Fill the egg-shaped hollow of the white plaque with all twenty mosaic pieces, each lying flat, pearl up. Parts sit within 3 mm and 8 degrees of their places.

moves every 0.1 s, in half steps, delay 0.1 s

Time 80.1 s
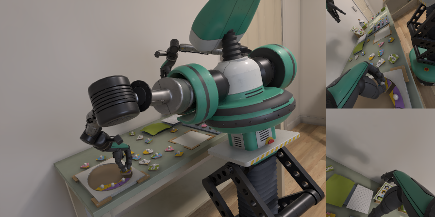C516 R499558583500600501450499587096t515488623i521606624m504606625r487607622l472604602e594533554 L443614451500600499450499413005t515464624i524444625m507442625r490459561l478460556e469528370

L496516491
L499520496
L503516497
L507506497
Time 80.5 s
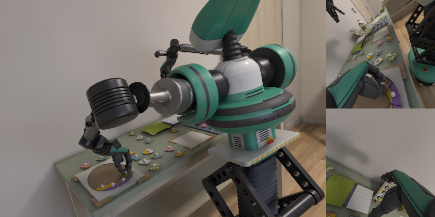C516 R499558583500600501450499587096t515488623i521606624m504606625r487607622l472604602e594533554 L443618449501600500449500414005t515464624i524444625m507442625r490459561l478460556e468529370

L505502497
Lt500497500m500501500
Lt500499500i500501500
L500500500t500501500i500499500m500499500
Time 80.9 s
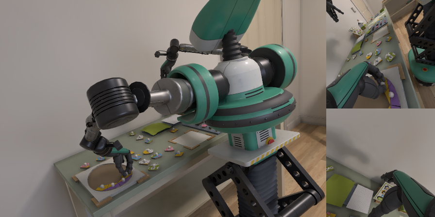C516 R499558583500600501450499587096t515488623i521606624m504606625r487607622l472604602e594533554 L443618449501600500449500414006t515464625i524444625m507442625r490459561l478460556e468529370

Li500498500m500499500
Lt500502500i500497500m500498500
Lt500503500i500497500m500497500
Lt500503500i500497500m500497500
